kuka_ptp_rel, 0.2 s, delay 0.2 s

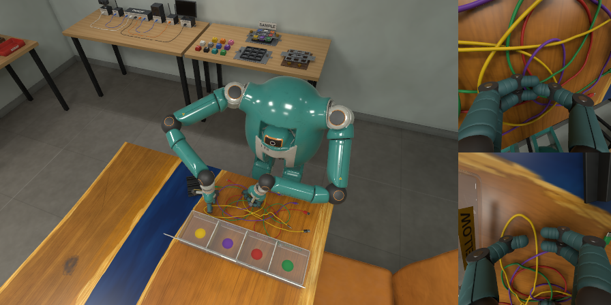R joints 71 63 -81 109 -106 68 45, 409 -229 764, -1 1 -100, -95 -32 0, 17, tips 0 -17 129, 12 17 131, -12 16 131. L joints 53 24 -60 108 54 -82 161, 319 -60 766, -5 -34 -94, -16 -93 34, 0, tips 0 6 128, 12 -2 129, -12 -2 129. Torso joints 469. Base. Camera 1056 182 2017, -60 -28 -75, -37 93 -4

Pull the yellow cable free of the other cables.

R: PTP_REL {A1 -0.35, A2 -0.36, A3 -0.14, A4 -0.49, A5 -0.36, A6 -0.32, A7 -0.09}
R: GRIP(16.6)
L: PTP_REL {A1 0.02, A2 -0.01, A3 0.01, A4 -0.05, A5 0.03, A6 0.01, A7 -0.03}
